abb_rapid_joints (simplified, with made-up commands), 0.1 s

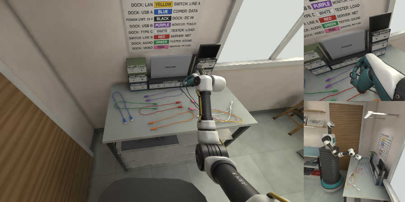R joints 36 5 86 24 -68 40, 669 -178 1030, 28 67 -69, 92 -38 0, 0, tips 17 40 107, 19 51 109, 7 45 63, -10 43 56, -22 42 51. Torso joints 396. Base. Head 1 46. Camera 79 -1 1499, 68 2 -73, 2 -100 0
MoveAbsJ [36.4,5.3,86.2,24.3,-68.4,40.1], v10, fine, tool0;
g_MoveTo 0.0;
Set_thumb [17.2,39.6,106.9];
Set_index [19.0,51.3,109.0];
Set_middle [6.6,44.9,62.8];
Set_ring [-10.1,43.4,55.6];
Set_little [-22.0,42.1,50.8];
Set_torso [396.2];
Set_base [0.0,0.0,0.0];
Set_head [1.3,46.1];

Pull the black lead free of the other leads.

MoveAbsJ [39.2,7.7,83.0,32.2,-70.4,34.0], v400, fine, tool0;
Set_thumb [20.5,60.9,91.7];
Set_index [24.1,31.2,92.2];
Set_middle [6.6,44.1,63.4];
Set_ring [-10.1,43.0,55.6];
Set_little [-21.4,41.7,50.9];
Set_base [0.0,0.1,0.0];
Set_head [1.3,46.0];
